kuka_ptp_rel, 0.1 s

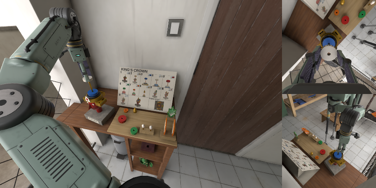R joints -69 115 75 60 -105 -115 62, 696 337 315, 0 0 -100, -86 -51 0, 46. Torso joints 605. Camera 242 7 568, 79 7 -61, 8 -100 0

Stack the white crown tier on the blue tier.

PTP_REL {A1 -0.14, A2 -0.44, A3 0.00, A4 0.70, A5 0.13, A6 0.35, A7 -0.42}
GRIP(34.9)
